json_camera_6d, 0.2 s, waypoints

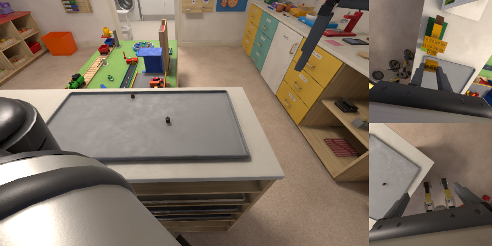R 228 -66 222, 0 70 72, 76 46 -45, 110. L -536 -61 329, 1 70 72, -6 -72 70, 30. Base. Head 40 46. Camera 430, 0 -70 -72
{"right": {"position": [0.228, -0.066, 0.222], "rotation": [0.645, -0.548, 0.532, 0.764, 0.463, -0.449], "gripper": 0.110}, "left": {"position": [-0.536, -0.061, 0.329], "rotation": [-0.998, 0.045, -0.035, -0.057, -0.716, 0.695], "gripper": 0.030}, "base": [0.000, 0.000, 0.000], "head": [0.701, 0.800]}

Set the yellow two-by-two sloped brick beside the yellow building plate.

{"right": {"position": [0.228, -0.067, 0.222], "rotation": [0.645, -0.548, 0.533, 0.764, 0.463, -0.449], "gripper": 0.110}, "left": {"position": [-0.556, -0.053, 0.334], "rotation": [-1.000, -0.006, 0.002, 0.006, -0.718, 0.696], "gripper": 0.000}, "base": [0.000, 0.000, 0.000], "head": [0.698, 0.800]}
